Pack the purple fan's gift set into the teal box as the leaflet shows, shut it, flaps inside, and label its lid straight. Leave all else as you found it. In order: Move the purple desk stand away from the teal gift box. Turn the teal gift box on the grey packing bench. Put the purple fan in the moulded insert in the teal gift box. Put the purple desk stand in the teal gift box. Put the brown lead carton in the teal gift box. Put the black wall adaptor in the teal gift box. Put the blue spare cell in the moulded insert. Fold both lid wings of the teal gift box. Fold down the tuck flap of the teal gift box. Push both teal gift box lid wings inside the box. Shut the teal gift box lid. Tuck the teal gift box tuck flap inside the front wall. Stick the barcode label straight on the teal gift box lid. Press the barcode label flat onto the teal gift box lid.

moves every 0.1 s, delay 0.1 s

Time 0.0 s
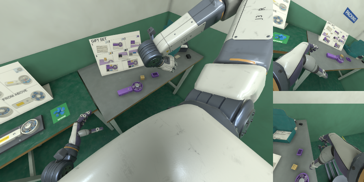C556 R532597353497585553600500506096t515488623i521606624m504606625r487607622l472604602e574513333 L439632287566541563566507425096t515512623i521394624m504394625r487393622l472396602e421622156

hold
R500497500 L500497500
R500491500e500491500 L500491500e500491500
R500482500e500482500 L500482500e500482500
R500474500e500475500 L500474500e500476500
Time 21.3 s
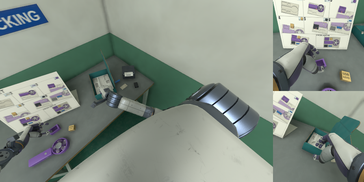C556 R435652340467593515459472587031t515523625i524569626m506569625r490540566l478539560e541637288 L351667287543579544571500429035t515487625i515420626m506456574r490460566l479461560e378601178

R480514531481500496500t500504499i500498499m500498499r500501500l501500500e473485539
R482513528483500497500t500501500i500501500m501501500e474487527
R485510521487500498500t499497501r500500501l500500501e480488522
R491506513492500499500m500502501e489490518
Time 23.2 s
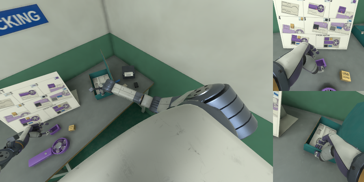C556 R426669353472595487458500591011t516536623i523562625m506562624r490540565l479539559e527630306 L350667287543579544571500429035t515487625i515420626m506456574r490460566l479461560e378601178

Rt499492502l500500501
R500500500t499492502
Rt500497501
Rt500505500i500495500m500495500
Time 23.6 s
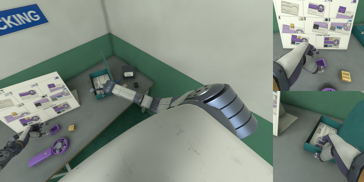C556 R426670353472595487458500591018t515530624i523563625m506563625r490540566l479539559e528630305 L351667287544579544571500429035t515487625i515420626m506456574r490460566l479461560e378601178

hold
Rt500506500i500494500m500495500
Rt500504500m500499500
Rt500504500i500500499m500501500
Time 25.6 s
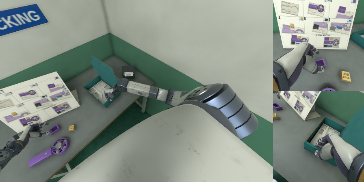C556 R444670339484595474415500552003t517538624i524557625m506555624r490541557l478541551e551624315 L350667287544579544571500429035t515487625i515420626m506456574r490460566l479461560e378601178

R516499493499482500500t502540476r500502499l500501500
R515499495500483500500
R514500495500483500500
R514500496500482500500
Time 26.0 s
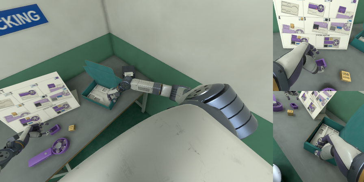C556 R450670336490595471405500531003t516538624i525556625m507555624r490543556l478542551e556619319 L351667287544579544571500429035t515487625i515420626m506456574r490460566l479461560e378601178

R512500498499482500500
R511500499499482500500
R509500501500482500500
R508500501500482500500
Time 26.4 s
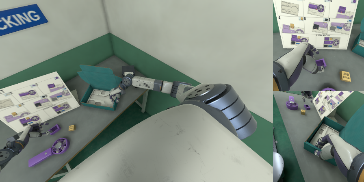C556 R455670335497595469400500507003t516538624i525556625m506555624r490543556l478542551e558616323 L351667287544579544571500429035t515487625i515420626m506456574r490460566l479461560e378601178

R507500502500483500500
R505499503500483500500
R504499504500482499500
R503500505500482499500m498484491
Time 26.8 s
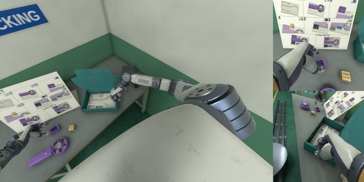C556 R458670336503595470401499487003t516538624i525556625m506555624r490543556l478542551e555614326 L350667287543579544571500429035t515487625i515420626m506456574r490460566l479461560e378601178

R502500505500482500500
R500500506500482500500
R498499507500482500500
R496499507500482500500
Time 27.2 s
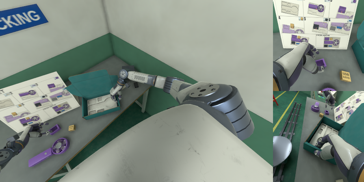C556 R459670338512595472408500461003t517538624i525556625m510555625r490543556l478542551e548613329 L350667287543579544571500429035t515487625i515420626m506456574r490460566l479461560e378601178

R496500507500483500500
R494500508500483499500
R493500509500483499500
R492500508500484500500
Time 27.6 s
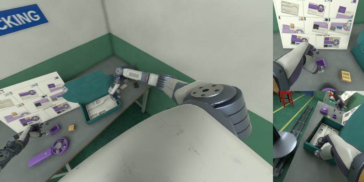C556 R458670342518595475419500441003t517538624i525556625m510555625r490543556l478542551e537610332 L350667287543579544571500429035t515487625i515420626m506456574r490460566l479461560e378601178

R494500507500487500500
R496500504500491500500
R498499502
hold
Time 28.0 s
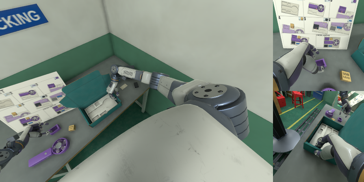C556 R456670344522595478430500429003t517538624i525556625m510555625r490543556l478542551e527608333 L351667287544579544571500429035t515487625i515420626m506456574r490460566l479461560e378601178

hold
Rt500531485i495484493m496486493
Rt500511496i498494498m498496498
Rt500499500i501501500m500501500
Rt500497500i502503500m501503500
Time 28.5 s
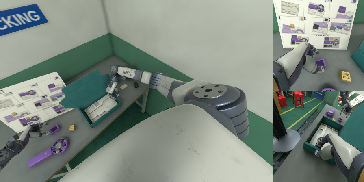C556 R456670344522595478430500429005t517537624i524557626m509556625r490543556l478542551e527608333 L351667287544579544571500429035t515487625i515420626m506456574r490460566l479461560e378601178

Rt500496500i501505500m501505500
Rt499493500i500508500m499508500r500498504l501498502
Rt498494500i499505500m498506500r500499503l500499503
Rt499497500i498502500m498503500r500498507l501498506
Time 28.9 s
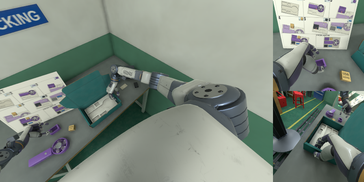C556 R456670344522595478430500429018t516531624i525564626m509563625r490542558l478541552e526608333 L350667287544579544571500429035t515487625i515420626m506456574r490460566l479461560e378601178

R500498500t499500500m498500500r500500504
R500487500r500500502l500500503
R500476501r500500502l500500502e507491508
R500471501
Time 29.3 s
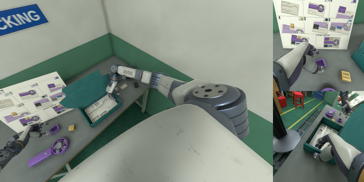C556 R456669344522595478430500429020t515529624i524564626m507564625r490541562l479539557e527607334 L351667287544579544571500429035t515487625i515420626m506456574r490460566l479461560e378601178

R501475500r500500502
R500485499r500500502l500500501
hold
Rr500499501
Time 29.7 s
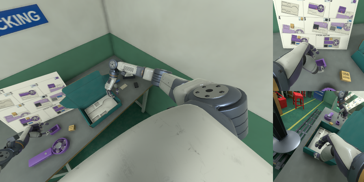C556 R456659344522595479430500429020t515529624i524564626m507564625r490541565l478539559e530604336 L350667287544579544571500429035t515487625i515420626m506456574r490460566l479461560e378601178

Rr500499501
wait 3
Li500499500m500500501
Lt500505501i502492501m499499512
Lt500514501i505483501m498491532
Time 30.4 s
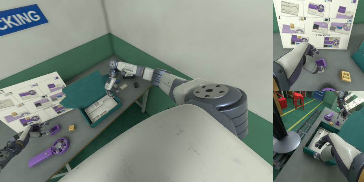C556 R455659344522595478430500429020t515529624i524564626m507564625r490540566l478539559e530604336 L351667287544579544571500429035t515488625i515419626m506456575r490460566l479461560e378601178

Lt501521499i505482499m499463546
Lt501519497i506484497m501441536
Lm502455517
Lt500505499i503493498m502473502
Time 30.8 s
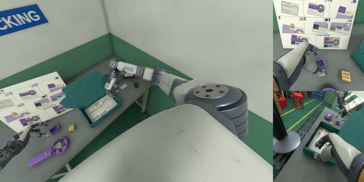C556 R455659344522595478430500429020t515529624i524564626m507564625r490540566l478539559e530604336 L350667287544579544571500429089t515509624i522400626m505411625r490460566l479461560e378601178

Lm500489500
Lm500494500
L501500498499500501500t500489502i500506501m500507500
L503500490497502503500t500488502i500512501m500511500
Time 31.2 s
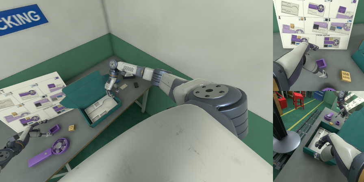C556 R455659344522595478430500429020t515529624i524564626m507564625r490540566l478539559e530604336 L351667287543579544571500429096t515512623i524395625m506394626r490460566l479461560e378601178

L506499479494504507500t500486501i500513501m500511500
L510499468492506510500t500490500i500510500m500511500
L512499461490508512500t500501500i500499500m500501500
L513499459490509512500t500496500i500502500m500504500r500500499l500500499
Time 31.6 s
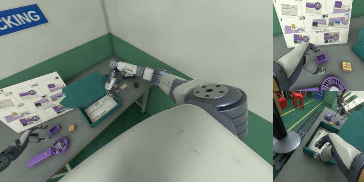C556 R456659344522595478430500429020t515529624i524564626m507564625r490540566l478539559e530604336 L353667278537586535567501426071t515496625i523410626m506410626r490460566l479461560e377595173

L513499459489509512500t500497500i500502500m500504500r499500500l501500500
L513500461490508512500t500498499i500502499r500500501l501500500
L512500463490507511500t500498499i500503499r500500501
L511500470492506509500t499500500i500499500
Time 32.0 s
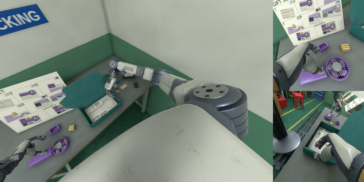C556 R455659344522595478430500429020t515529624i524564626m507564625r490540566l478539559e530604336 L357667261525595519558501418068t515494625i523411625m506413626r490460566l479461560e376583163

L507499478494505507500t500494500i500503500m500503499r500500499l500500499
L504500487t500499500i500502500m500500499r500500499l499500500
hold
Lm500499500
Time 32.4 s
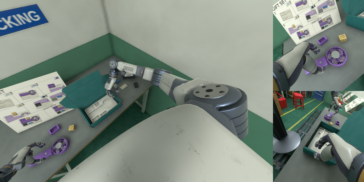C556 R455659344522595478430500429020t515529624i524564626m507564625r490540566l478539559e530604336 L359667253517598511553500415063t515491624i523414625m506414625r490460566l478461559e376576158

Lr500500501l501500500
hold
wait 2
L501509501
L502517501500501500500
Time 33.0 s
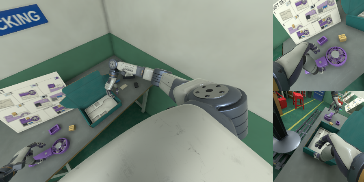C556 R455659344522595478430500429020t515529624i524564626m507564625r490540566l478539559e530604336 L359667253518598511553500415064t515492624i523414625m506414625r490460566l479461560e376576158

L503521501
L502518502
L502517501
L502515501
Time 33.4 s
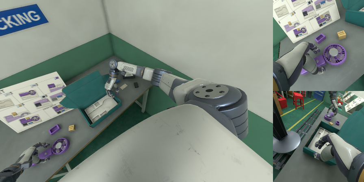C556 R456659344522595478430500429020t515529624i524564626m507564625r490540566l478539559e530604336 L360675253518598511552500415064t515492624i523414625m506414625r490460566l479461560e377582159

L501510500
hold
hold
hold
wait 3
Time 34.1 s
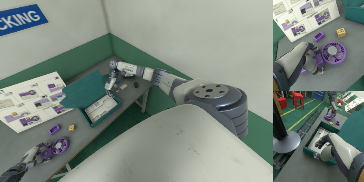C556 R455659344522595478430500429020t515529624i524564626m507564625r490540566l478539559e530604336 L361678253518598511552500415064t515492624i523414625m506414625r490460566l479461560e378585160

Lt500488500i500512500m500512500
hold
Lt500488500i500512500m500512500
Lt500492500i500505500m500505500
Lt500498500i500499500m500499500
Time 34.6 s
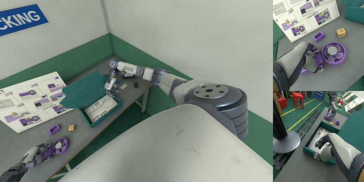C556 R455659344522595478430500429020t515529624i524564626m507564625r490540566l478539559e530604336 L361678253518598511552500415041t515481624i523425625m506425625r490460566l479461560e378585160

Lt500494499i500504499m500503499r500500499l500500499
Lt501484496i499509498m500508497r500500497l500500497
Lt502477493i499514497m500513496
L500493501r500500497l501500497
L501480502t502476493i499514497m499513496r500500497l501499498
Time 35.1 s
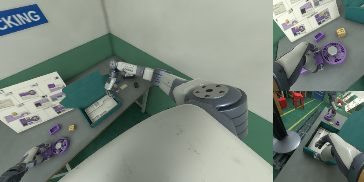C556 R455659344522595478430500429020t515529624i524564626m507564625r490540566l478539559e530604336 L361678253518598511552500415037t515479624i524427625m506427625r490460564l479461557e378585160

L505468507t502476494m499513497r500500497l501499498
L513463514r500500497l500500498
R501500500 L522467524501500500500
L529475534502500499500r500499497l500500498
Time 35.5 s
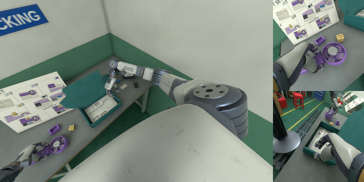C556 R456659344522595478430500429020t515529624i524564626m507564625r490540566l478539559e530604336 L363668256518598511552500415037t515479624i524428625m506428625r490460560l479460554e377580159

L534482540503500499500
L536486542502500499500
L538488542502499499500t502475493r499499498l500499499
L538489543501498499500
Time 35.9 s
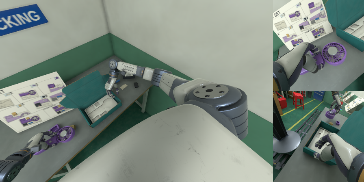C556 R456659344522595478430500429020t515529624i524564626m507564625r490540566l478539559e530604336 L375660270518597513553502415037t515479624i524428625m506428625r491459558l479460553e379590163

L538491543501497500500
L538492544500497500500r500498499l500499499e513542542
L538494543500497500500e514538545
L537494543499497500500e516535549
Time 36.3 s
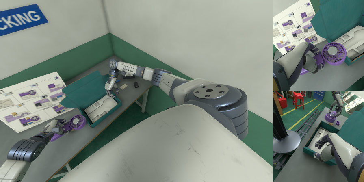C556 R456659344522595478430500429020t515529624i524564626m507564625r490540566l478539559e530604336 L390656287519597515556502417037t515479624i524428625m506428625r490458556l478459552e384607176

L538496543499496500500e521533551
L538496543499496500500e523528553
L539496543499496501500e525524554
L538496543499496501500e526520555
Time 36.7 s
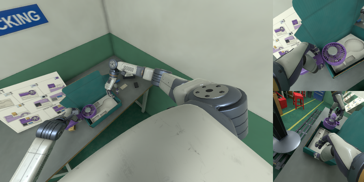C556 R456659344522595478430500429020t515529624i524564626m507564625r490540566l478539559e530604336 L405655303518597515560501420037t515479624i524428625m506428625r490457556l478458551e392620196

L537498542499496501500e527515553
L536501541499496500500e528511550
L531509534499496500500e526508540
L523521525e522507525
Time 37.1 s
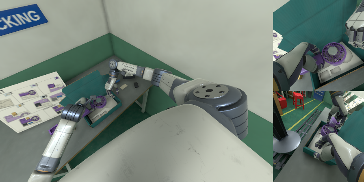C556 R456659344522595478430500429020t515529624i524564626m507564625r490540566l478539559e530604336 L420654320516598514564500423037t515479624i524428625m506428625r490457556l478458551e403627216

L514529514500499500500e516506510
Rm500502501 L506530506e511505500
Rm499502501 L501522501e506503497
Le502501497
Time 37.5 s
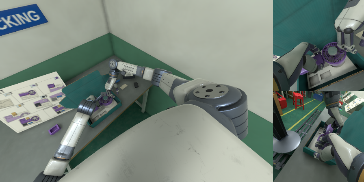C556 R456659344522595478430500429020t515529624i524564626m507564625r490540566l478539559e530604336 L427664327516598513566500425037t515479624i524428625m506428625r490457556l478458551e410629222

L500502499
hold
hold
Rm501500500
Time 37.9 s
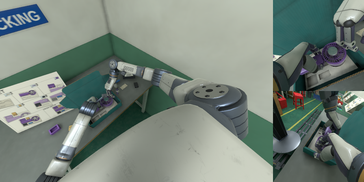C556 R456659344522595478430500429020t515529624i524564626m506565626r490540566l478539559e530604336 L427667327516598514566500425037t515479624i524428625m506428625r490457556l478458551e410629222

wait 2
L500507501500499500500
L499514501500499499500
L499518501
L499516501
